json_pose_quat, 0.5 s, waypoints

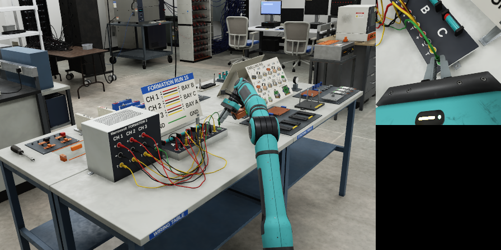R 662 -616 89, 33 58 -75, 87 -49 0, 11. Camera -305 1071 795, 54 -77 -35, -83 -56 -5
{"arm": {"position": [0.662, -0.616, 0.089], "rotation": [0.179, -0.808, -0.470, -0.308], "gripper": 0.011}}

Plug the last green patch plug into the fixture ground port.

{"arm": {"position": [0.663, -0.615, 0.076], "rotation": [0.178, -0.809, -0.470, -0.305], "gripper": 0.000}}
